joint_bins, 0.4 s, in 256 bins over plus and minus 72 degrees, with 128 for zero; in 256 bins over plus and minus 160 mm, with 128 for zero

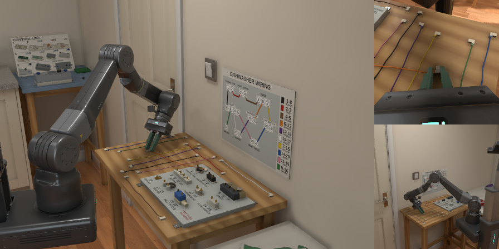R joints -52 64 56 7 99 8, 405 375 18, -48 -43 -77, -67 74 0, 17. Torso joints 462. Base. Camera 215 -1306 723, 19 92 -34, 98 -21 -1

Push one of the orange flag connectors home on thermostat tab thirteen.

131 114 134 124 131 124 0 128 128 128 128
